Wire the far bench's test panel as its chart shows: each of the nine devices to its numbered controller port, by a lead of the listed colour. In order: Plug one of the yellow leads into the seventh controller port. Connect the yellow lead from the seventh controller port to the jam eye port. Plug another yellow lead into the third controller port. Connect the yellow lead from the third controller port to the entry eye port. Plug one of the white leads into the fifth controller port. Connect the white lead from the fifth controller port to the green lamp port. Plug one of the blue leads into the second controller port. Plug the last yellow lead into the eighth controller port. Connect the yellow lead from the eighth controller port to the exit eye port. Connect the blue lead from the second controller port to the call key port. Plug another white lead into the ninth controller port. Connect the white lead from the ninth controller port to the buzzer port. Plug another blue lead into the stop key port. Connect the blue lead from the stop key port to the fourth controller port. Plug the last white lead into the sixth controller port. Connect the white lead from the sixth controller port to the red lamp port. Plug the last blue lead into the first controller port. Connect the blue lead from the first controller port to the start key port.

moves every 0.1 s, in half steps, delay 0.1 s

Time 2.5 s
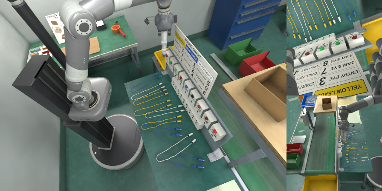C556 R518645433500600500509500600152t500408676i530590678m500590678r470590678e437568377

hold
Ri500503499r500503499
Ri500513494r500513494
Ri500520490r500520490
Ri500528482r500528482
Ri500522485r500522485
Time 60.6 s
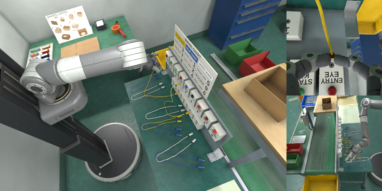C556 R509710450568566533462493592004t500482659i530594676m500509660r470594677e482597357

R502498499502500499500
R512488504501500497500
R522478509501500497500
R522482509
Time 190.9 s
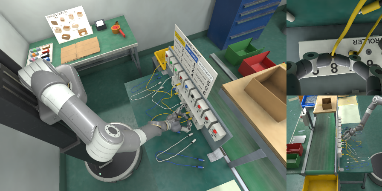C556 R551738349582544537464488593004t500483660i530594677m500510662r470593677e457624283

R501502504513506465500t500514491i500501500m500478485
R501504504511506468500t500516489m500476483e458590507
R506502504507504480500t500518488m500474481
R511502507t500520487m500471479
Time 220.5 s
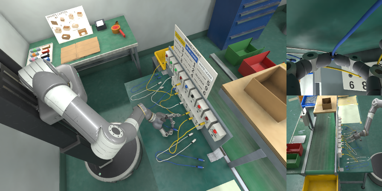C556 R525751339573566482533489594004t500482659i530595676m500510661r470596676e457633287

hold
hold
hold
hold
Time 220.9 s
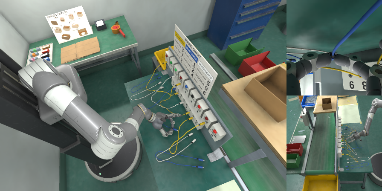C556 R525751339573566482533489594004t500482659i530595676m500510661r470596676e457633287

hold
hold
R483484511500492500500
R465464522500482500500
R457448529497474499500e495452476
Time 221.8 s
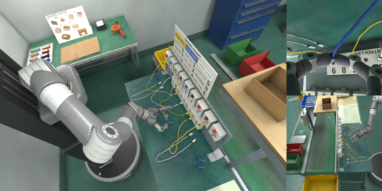C556 R515736348576565500510490599004t500482660i530595676m500510661r470595676e457618282

R495426555497466499500t500520487m500471479
R509432558497466499500t500520486m500470477e519414523
R525440559498466501500e518418530
R542448561500468500500e521424539
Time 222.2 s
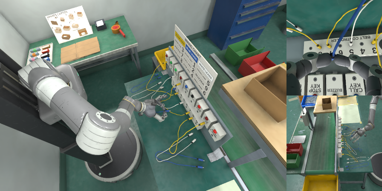C556 R513720361574565518484492598004t500482660i530595676m500510662r470594676e461600285

R557458560500472500500e521442543
R564472551498480501500e521462543
R562482541500488500500
R551488528
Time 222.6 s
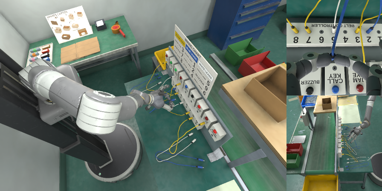C556 R525711374569565532464493593004t500482660i530595676m500510661r470594676e465587294

R539494517501500502500
R521498509t500519487i500499501m500472479
Rt500516490i500496502m500477484r500497501
Rt500513492i500494502m500482488r500495502
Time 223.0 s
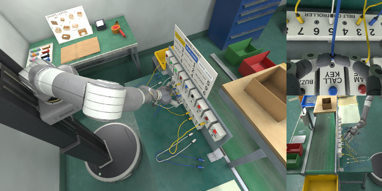C556 R533710378568566533462493592004t500482660i530595676m500510661r470594676e468584300

Rt500511493i500497501m500484490r500497501
Ri500501500r500501500
R503498501i500503499
R510486505
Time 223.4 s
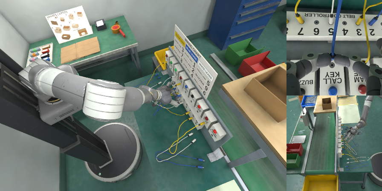C556 R533710378568566533462493592004t500482660i530591678m500510662r470591678e468584300

R519476510
R521480511498500501500i500502499r500501499
R519490510e505490513
R513498506
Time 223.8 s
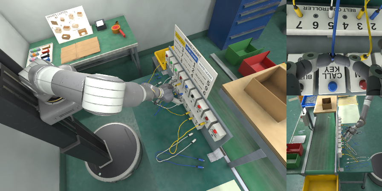C556 R537706380568566533462493592004t500482660i530593677m500510662r470593677e469580303

R510500503
R510500503
R508500503501500497500
R503500503506500487500t500512493m500483489
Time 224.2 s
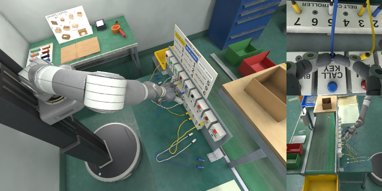C556 R539706381568566533462493592004t500482659i530594676m500510662r470594676e470581304

R502502499512502474500t500514492m500480487r500501500
R502502499513504467500t500513492i500499500r500500501e480606435
R500502500513506465500
R501500502513506465500t500515490i500501500m500477484r500499500
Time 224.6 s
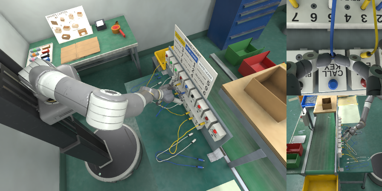C556 R540706381577552535463493593004t500483659i530594676m500510662r470595676e467595295

R503502501513504465500t500517489i500501500m500475482
R502502499513504465500t500519488m500472480
R502504499511504468500t500520486m500470477r500501500
R505502502507504480500
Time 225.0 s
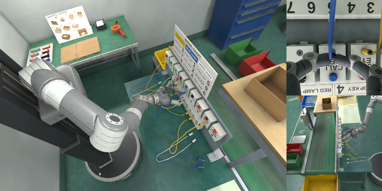C556 R540706381589528536465493593004t500483659i530595676m500510662r470593676e462617288

R510500505
R513498506t500519488m500472480e499508503
R517500504t500520486m500470477
R519502506
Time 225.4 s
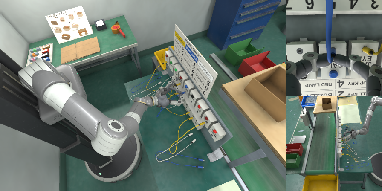C556 R540706381592519535466493594004t500483659i530595676m500510662r470595676e460625288

R520502507
hold
hold
R509500501
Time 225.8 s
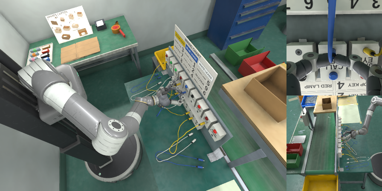C556 R541706382592519535466493594004t500483659i530595676m500510661r470595677e461625288

R504500500
R499500498
R497500499
R497500499t500519488m500471479
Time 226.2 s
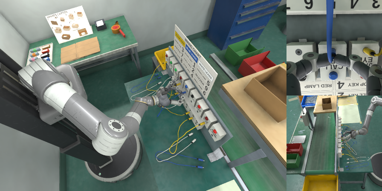C556 R541706382592519535466493594004t500483659i530595676m500510662r470595677e461625288

Rt500516490i500497501m500476483r500497501
Rt500513493i500494502m500481488r500495502
Rt500511493i500497501m500483489r500497501
Ri500500501r500499500
Ri500502499r500502499
Rt500512493i500502499m500482489e505490502
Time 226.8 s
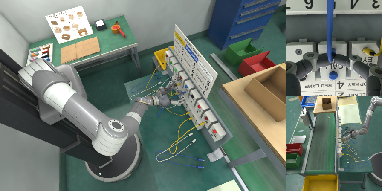C556 R541706381592519535466493594004t500483660i530592678m500510662r470591678e461625288

Rt500513492m500480487r500503499e519476516
Rt500515491i500502499m500477485e527466526
Rt500514491i500501500m500478485r500501500e529464532
Rt500512492i500499500m500481488r500499500e531462537
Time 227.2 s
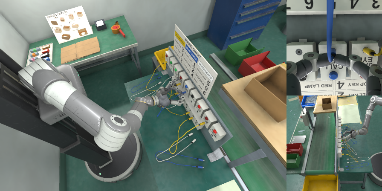C556 R541706381592519535466493594004t500483660i530593677m500510662r470594677e464621291

R500500500500500500500t500511493i500500501m500483489r500500499e529464536
R503500501t500504495i500510495m500493493r500510495e519480527
R503498501t500494499i500520489m500508497r500521489e511490517
Rt500488499i500521487m500517498r500529482e505494509
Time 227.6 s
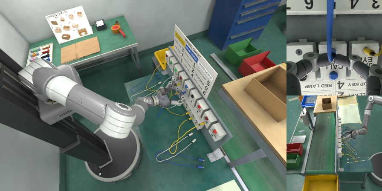C556 R541706381592519535466493594004t500483660i530596676m500510662r470595676e470614298

R497496499498500505500t500486501i500519487m500519500r500520487
R490492497494500517500t500490501i500514489m500513501r500513490
R481490494490500530500t500495500i500510492m500505500
R469486491487500535500t500499499
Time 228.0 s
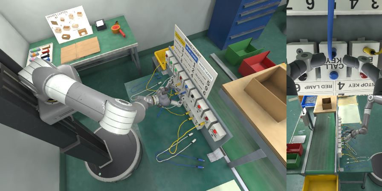C556 R541705381591525535466493594033t500471659i530619661m500527660r470623659e471608300

R458484486487500535500
R447486484493500526500
R438486478497498520500e479440484
R430486462499498520500e468442472
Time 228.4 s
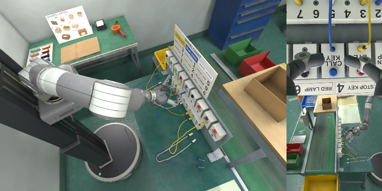C556 R531703378582547532467493594034t500470658i530625656m500528660r470624657e470587302

R431486443499496520500e459436464
R447492422499492515500
R466498404499490509500
R482504396498488507500
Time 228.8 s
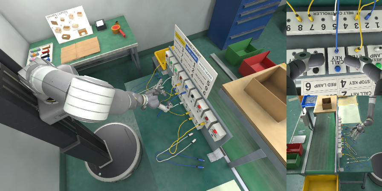C556 R517700366574558534465489593034t500470658i530625656m500528660r470625657e462574294

R492504394500488504500
R498506394499488503500e431490436
R505510393497488503500
R512510397497488503500
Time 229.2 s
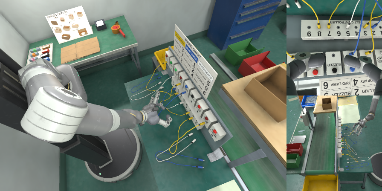C556 R514701343569561540458489590034t500470658i530625657m500528660r470625657e448568281

R518512401499488503500e472498476
R520514400500488504500e501494504
R524514399498488505500e509500507
R526514398497488503500e509512501
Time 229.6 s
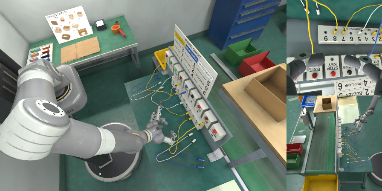C556 R518704320563563545450489586034t500470658i530625657m500528660r470625657e441568276

R524516399497488503500
R523522402497488503500
R522532406498488505500
R519548414498488505500
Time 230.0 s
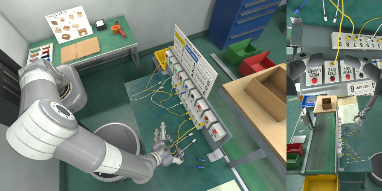C556 R523708298557565549442489581034t500470658i530625657m500528660r470625657e444573276

R515562422497488503500
R512572436498488501500
R511572449498490501500
R507560463497494503500
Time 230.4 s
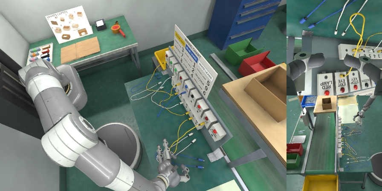C556 R526721280550568555434488574034t500470658i530625657m500528660r470625657e450591275

R505542474496498501500
R501522487497500499500
hold
hold
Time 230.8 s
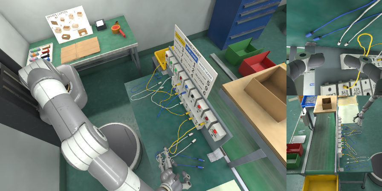C556 R527731274546569556431488572034t500470658i530625657m500528660r470625657e451604275

hold
R496488519500506500500
R491474540500512500500e494446496
R488462558500516500500e485426495
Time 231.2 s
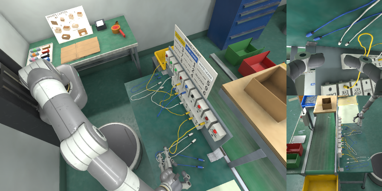C556 R527730276548569555433488573034t500470658i530625657m500528660r470625657e451601275

R482456571500520500500e483416500
R480454582500522500500e479416501
R480460589500522500500
R482478593502520499500
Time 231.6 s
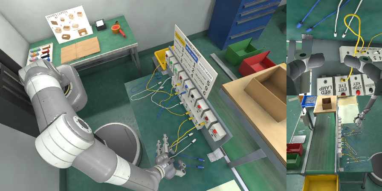C556 R524721291556569546445489583034t500470658i530625657m500528660r470625657e447584274

R485496596504516499500
R487506590501514497500
R489508583501512497500e500516496
R494512581501510497500
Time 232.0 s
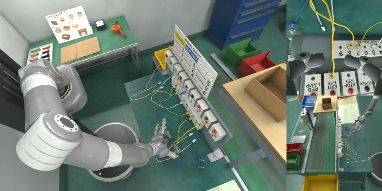C556 R520719311563568538457489590034t500470658i530625657m500528660r470625657e443580272

R505522581501512497500
R523538577501512497500
R544556560500508500500
R560564539500506500500
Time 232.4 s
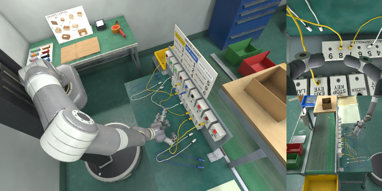C556 R522724329567566534465488593034t500470658i530625657m500528660r470625657e452586278

R567568524e537574529
R566566505500504500500
R559558480500502500500
R548546463
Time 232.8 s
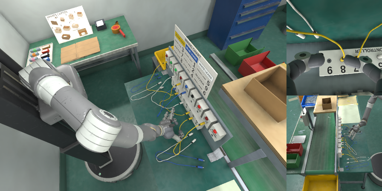C556 R536739335568566531468488594034t500470658i530625657m500528660r470625657e461602286

R533534458
R520522467
R509510484
hold
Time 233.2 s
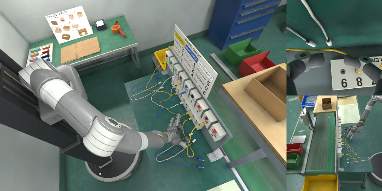C556 R544747327568566532468488594034t500470658i530625657m500528660r470625657e460612285

hold
R489502493
R476504488
R468510484e482504481
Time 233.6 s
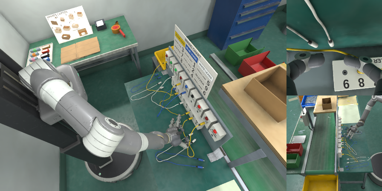C556 R543748326568566532468488594034t500470658i530625657m500528660r470625657e460612284

R468514482e479514478
R474518487
R483518494
R490512497
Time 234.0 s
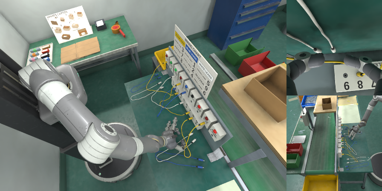C556 R537750323568566531468488594034t500470658i530625657m500528660r470625657e456614280

hold
hold
hold
R513508506
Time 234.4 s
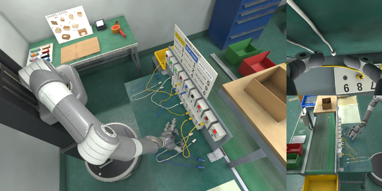C556 R535752323568566531468488594034t500470658i530625657m500528660r470625657e456616280

R528514511
R535514514
R538508516
R534504515
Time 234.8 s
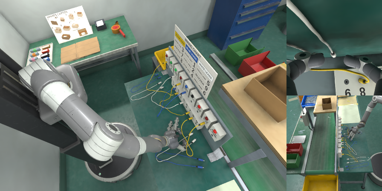C556 R542755325568566532468488594034t500470658i530625657m500528660r470625657e458619283

R530500512
R519498506
hold
hold
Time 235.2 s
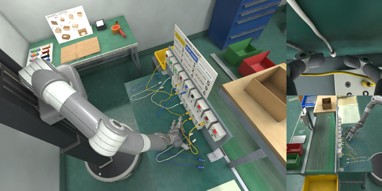C556 R547755327568566532468488594034t500470658i530625657m500528660r470625657e461621287

hold
R513502506t500505500m500496500
R525504510m500495500
R525512510t500505500
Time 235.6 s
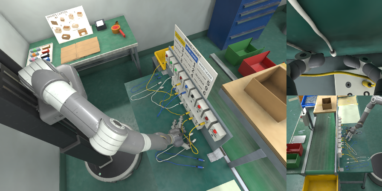C556 R549755328568566532468488594031t500472658i530625657m500527660r470625657e461621287

R517518504m500495500
R509516501500502500500t500503500m500495500e498520505
R503514503m500495500e496516501
Rt500503500m500495500
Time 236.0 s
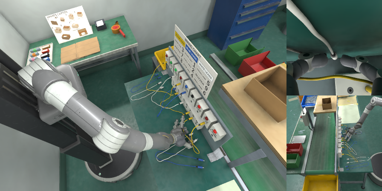C556 R551758329568566531468489594020t500477658i530625656m500521660r470625656e462625290

Rt500503500m500495500
Rm500495500
Rt500503500m500495500
Rt500504500m500495500
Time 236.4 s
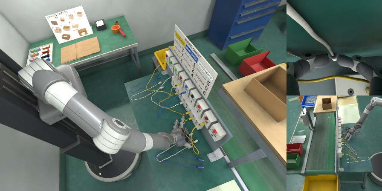C556 R552759329568566531468488594012t500479657i530626656m500515660r470625657e461626289

Rm500495500
Rt500504500m500495500
Rt500501500m500499500
R498496501t500506497i500496504m500489494r500498502
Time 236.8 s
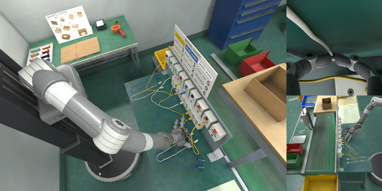C556 R552759329568566532468488594006t500482658i530626656m500511661r470625657e461626289

R498488501t500513493i500493506m500479487r500495505
R495482498t500518489i500493506m500472480r500491508
R485482495t500516491i500493506m500476484r500491507
R473488491t500513492i500492506m500480488r500492506
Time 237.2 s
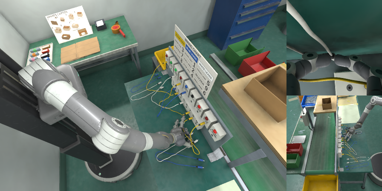C556 R551756329568566531468488594005t500482659i530619661m500510660r470619662e462623289

R468492489t500511494i500492506m500485492r500492506
R478496493i500492506r500492505
Ri500492505r500492505
Ri500492505r500493504
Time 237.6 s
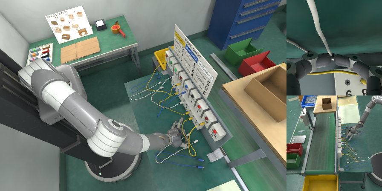C556 R545754327568566531468488594005t500482659i530611668m500510661r470609669e460619286

Ri500496502r500493504
Ri500495503r500493504
R496500500
R481500501499500503500i500495503r500496502
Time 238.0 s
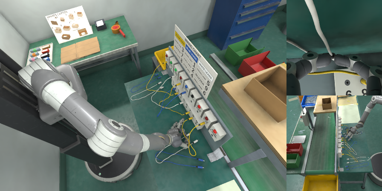C556 R546754327568566531468488594004t500482659i530604672m500510661r470601674e460619286

R464498501498500507500
R448496505497498510500
R440494506496498512500
R437492509495498515500t500512493m500483489r500498500e508452505
